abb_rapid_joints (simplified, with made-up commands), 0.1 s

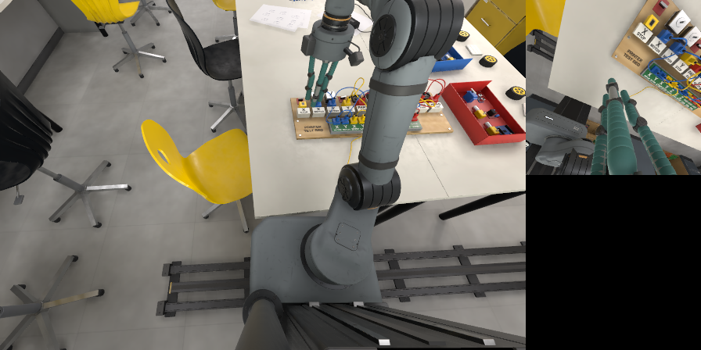R joints 27 -38 19 81 -30 105 -102, 518 6 223, -13 4 -99, 97 -19 -14, 29. Torso joints 636. Base. Head 0 63. Camera 3 169 699, 45 0 -89, 0 -100 0
MoveAbsJ [27.2,-37.7,19.3,80.8,-29.7,105.3,-102.2], v10, fine, tool0;
g_MoveTo 28.5;
Set_torso [635.5];
Set_base [0.0,0.0,0.0];
Set_head [0.0,63.1];

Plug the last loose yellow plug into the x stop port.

MoveAbsJ [27.3,-37.3,19.7,80.5,-29.9,106.3,-102.9], v20, fine, tool0;
